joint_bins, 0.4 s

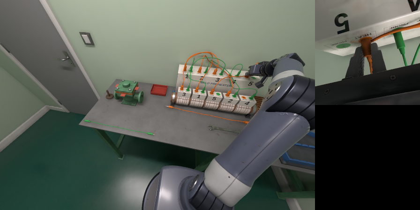R joints 30 40 52 31 47 -43, 702 -269 1096, 76 0 -65, 0 100 0, 15. Torso joints 428. Base. Head 12 48. Camera 18 169 1452, 65 14 -74, 21 -98 0

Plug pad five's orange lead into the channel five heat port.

128 128 129 129 127 127 66 128 128 128 128 128 128
